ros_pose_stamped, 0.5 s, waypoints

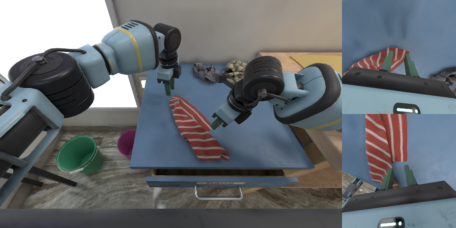R 466 -161 192, 14 15 -98, 67 -74 -2, 30. L 641 3 185, 0 -6 -100, 93 -36 2, 31. Base. Head 0 52. Camera 207 0 570, 62 0 -79, 0 -100 0
right_pose: {position: {x: 0.4658, y: -0.1610, z: 0.1916}, orientation: {x: -0.928, y: -0.358, z: -0.091, w: 0.044}}
right_gripper: {position: 0.0302}
left_pose: {position: {x: 0.6410, y: 0.0031, z: 0.1851}, orientation: {x: 0.824, y: 0.565, z: -0.018, w: 0.022}}
left_gripper: {position: 0.0310}
base: {forward: 0.0000, left: 0.0000, turn_left: 0.000}
head: {pan: 0.000, tilt: 0.906}

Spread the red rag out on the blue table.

right_pose: {position: {x: 0.4895, y: -0.1500, z: 0.1500}, orientation: {x: -0.956, y: -0.281, z: -0.082, w: 0.025}}
left_pose: {position: {x: 0.6506, y: -0.0183, z: 0.1524}, orientation: {x: 0.832, y: 0.555, z: -0.024, w: 0.017}}
base: {forward: -0.0001, left: 0.0000, turn_left: 0.000}
